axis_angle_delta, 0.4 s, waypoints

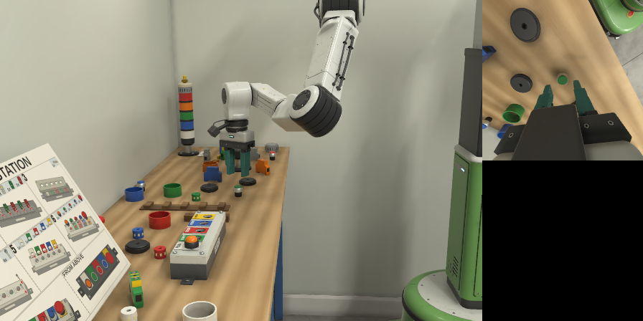R 624 5 78, 0 1 -100, -87 49 0, 42. Base. Camera 435 1451 459, 12 -97 -23, -99 -12 -3

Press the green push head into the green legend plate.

position: 0.0 0.2 -4.5; rotation: -0.04 0.10 -0.99 0.5
base: 0.0 0.0 0.0
